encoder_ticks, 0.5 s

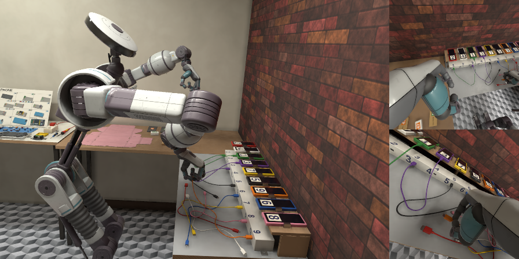R joints 121 30 -127 137 -142 84 -52, 501 -44 57, -3 0 -100, 99 -15 -3, 0, tips 24 48 134, 28 65 136, 9 54 80. L joints 150 99 -98 115 -69 94 -140, 453 484 419, -34 -48 -81, -91 -6 42, 9, tips 24 -37 133, 26 -80 135, 9 -54 93. Torso joints 462. Base. Camera 435 -1366 707, 4 96 -28, 100 -2 6
3429,2386,606,3605,429,3000,1456,0,24,48,134,28,65,136,9,54,80,3754,3178,935,3359,1267,3118,453,9,24,-37,133,26,-80,135,9,-54,93,462,0,0,2048

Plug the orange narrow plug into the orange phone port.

3438,2408,689,3536,660,3148,1629,0,29,72,119,33,43,120,9,56,79,3753,3178,933,3360,1266,3117,453,9,24,-37,133,25,-80,135,9,-54,93,463,0,0,2048
